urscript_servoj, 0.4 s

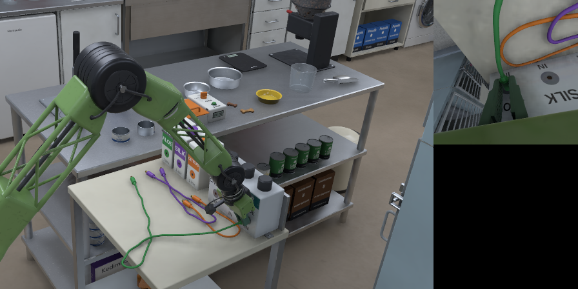R joints 15 37 103 8 15 -12, 916 -223 45, 41 -7 -91, 18 98 0, 14. Torso joints 566. Base. Camera -179 -986 1053, 67 55 -49, 67 -74 9
servoj([0.2653, 0.6519, 1.7948, 0.1456, 0.2692, -0.2168])
rq_move(222)
set_torso([0.566])
set_base([0.000, 0.000, 0.0000])

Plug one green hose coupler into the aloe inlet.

servoj([0.2640, 0.6604, 1.7833, 0.1664, 0.2450, -0.2377])
rq_move(254)
set_base([0.000, 0.000, 0.0003])
